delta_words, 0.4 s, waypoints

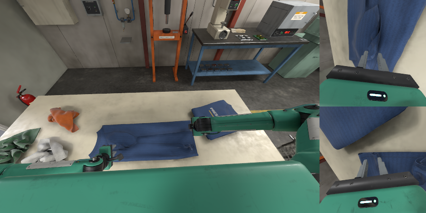R 224 675 347, -2 91 41, 4 41 -91, 30. L -280 672 197, -2 79 62, 4 62 -79, 30. Base. Head -3 52. Camera 1525, 0 78 62, 100 0 0

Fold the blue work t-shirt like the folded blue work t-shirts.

R right 67 up 75 near 52 tipnear 18 tipright 1 L left 90 up 63 near 2 tipnear 23 tipright 1 B500500500 E500500
